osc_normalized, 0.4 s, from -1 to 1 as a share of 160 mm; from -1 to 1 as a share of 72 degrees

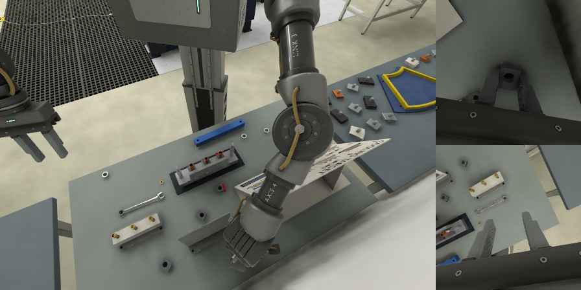R 516 -198 340, 31 14 -94, 41 -91 0, 42. L 589 296 13, 0 0 -100, 100 -8 0, 27. Base. Camera 649 246 741, -52 -13 -85, -22 97 -1

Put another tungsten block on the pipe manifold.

[0.000, 0.000, 0.000, 0.000, 0.000, 0.000, 0.23, -0.009, -0.001, 0.322, 0.005, -0.001, -0.014, 1.00, 0.000, 0.000, 0.000]
